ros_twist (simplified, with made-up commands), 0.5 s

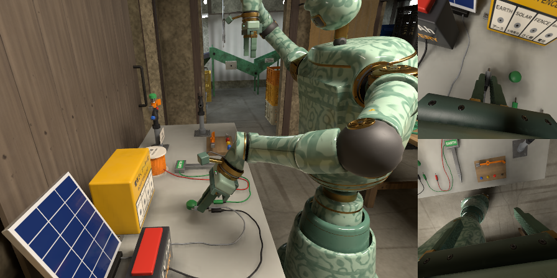R 308 -272 433, 0 0 -100, 0 -100 0, 110. L 554 223 67, 58 -3 -82, -5 -100 1, 13. Base. Camera 571 813 499, -7 -93 -37, -100 9 -4

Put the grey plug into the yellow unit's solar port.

right_twist: {linear: {x: 0.000, y: 0.000, z: 0.000}, angular: {x: 0.00, y: 0.00, z: 0.00}}
right_gripper: {position: 0.110}
left_twist: {linear: {x: 0.162, y: -0.097, z: 0.003}, angular: {x: 0.00, y: 0.00, z: -0.06}}
left_gripper: {position: 0.000}
cmd_vel: {linear: {x: 0.000, y: 0.000}, angular: {z: 0.000}}
